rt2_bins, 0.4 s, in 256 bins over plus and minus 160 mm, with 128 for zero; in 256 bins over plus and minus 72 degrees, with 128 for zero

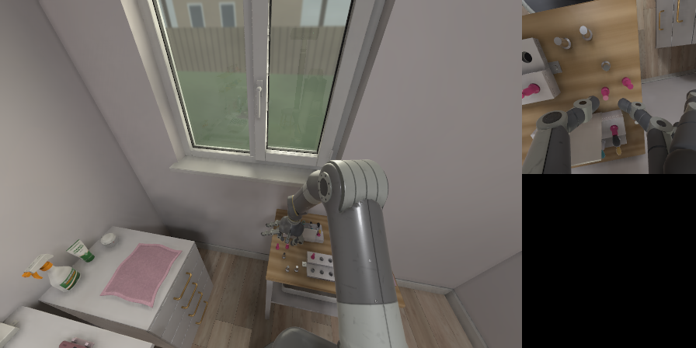R 534 233 68, 0 6 -100, 7 100 6, 32, tips 0 -29 176, 30 125 157, 0 26 178, -30 124 158. Base. Camera 21 187 891, 74 28 -62, 35 -94 0

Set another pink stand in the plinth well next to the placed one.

0 129 125 122 128 128 128 218 128 132 128 128 128 128 128 123 128 128 128 128 128 128 128
